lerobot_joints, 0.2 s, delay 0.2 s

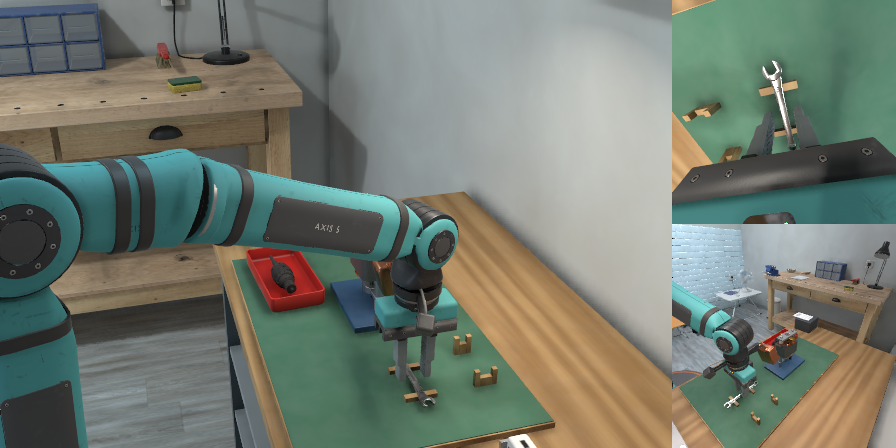R joints -23 -3 116 0 67 -69, 553 207 39, 0 0 -100, -100 -2 0, 28. Camera 218 -686 728, 21 88 -43, 97 -24 -1
{"j1.pos": -22.8, "j2.pos": -3.5, "j3.pos": 116.4, "j4.pos": 0.2, "j5.pos": 67.0, "j6.pos": -68.7, "grip.pos": 26}

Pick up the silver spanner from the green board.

{"j1.pos": -22.8, "j2.pos": -3.2, "j3.pos": 117.1, "j4.pos": 0.2, "j5.pos": 65.9, "j6.pos": -68.7, "grip.pos": 26}
